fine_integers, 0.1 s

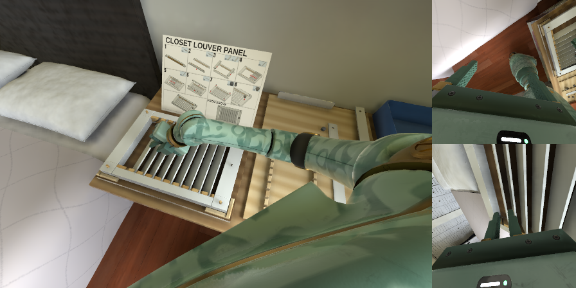R 506 -13 882, 49 52 -70, -47 -52 -71, 18. L 392 414 1247, 0 0 -100, 0 -100 0, 110. Base. Head -28 56. Camera 118 -33 1393, 49 -26 -83, -47 -88 0
50609,-1335,88178,-22166,8673,-3742,1772,39181,41364,124732,-31412,5,38,11000,0,0,0,-4877,9785

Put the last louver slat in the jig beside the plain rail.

49309,-6674,88301,-23407,7542,-2880,1772,39197,41292,124764,-31397,6,35,11000,20,-1,2,-4873,9784
